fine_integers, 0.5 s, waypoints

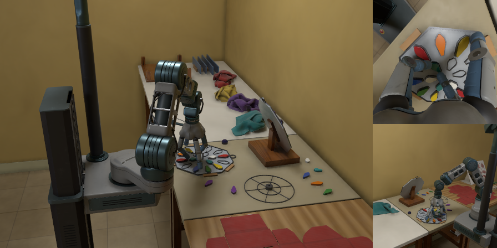R 341 195 32, 2 0 -100, 100 8 2, 24, tips 0 -23 156, 107 0 151, 0 20 156, -108 0 151. Base. Camera 20 -1304 884, 17 89 -42, 98 -19 0
34135,19519,3214,21205,22964,294,2439,0,-2311,15644,10677,0,15121,0,2028,15637,-10771,0,15050,0,0,0

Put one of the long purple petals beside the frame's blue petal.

36939,12625,6539,16977,26269,158,4880,0,-3369,15740,12367,0,13807,0,3336,15765,-12453,0,13839,-26,0,11
